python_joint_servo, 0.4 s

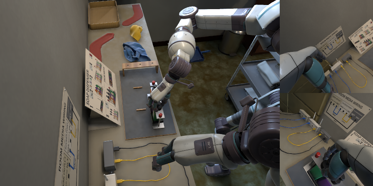R joints 83 42 -80 124 39 -70 53, 593 5 157, 0 0 -100, 86 52 0, 25, tips 22 33 153, 35 79 154, 9 79 154. L joints 71 74 -14 124 77 -98 37, 566 414 513, 0 0 -100, -100 0 0, 119, tips 21 13 152, 30 -130 154, 6 -130 154. Torso joints 489. Base. Camera 686 579 1054, 1 -59 -81, -100 -2 0
right.servo_j([1.457, 0.725, -1.393, 2.167, 0.681, -1.224, 0.926])
right.gripper.move(0.025)
right.move_thumb(0.022, 0.033, 0.153)
right.move_index(0.035, 0.079, 0.154)
right.move_middle(0.009, 0.079, 0.154)
left.servo_j([1.233, 1.295, -0.237, 2.167, 1.336, -1.704, 0.642])
left.gripper.move(0.119)
left.move_thumb(0.021, 0.013, 0.152)
left.move_index(0.030, -0.130, 0.154)
left.move_middle(0.006, -0.130, 0.154)
torso.move(0.489)
base.move(0.000, 0.000, 0.000)

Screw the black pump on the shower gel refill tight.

right.servo_j([1.412, 0.620, -1.365, 2.189, 0.507, -1.593, 1.358])
right.gripper.move(0.010)
right.move_thumb(0.025, 0.062, 0.143)
right.move_index(0.032, 0.066, 0.150)
right.move_middle(0.008, 0.065, 0.148)
left.servo_j([1.240, 1.293, -0.237, 2.166, 1.337, -1.708, 0.642])
torso.move(0.488)
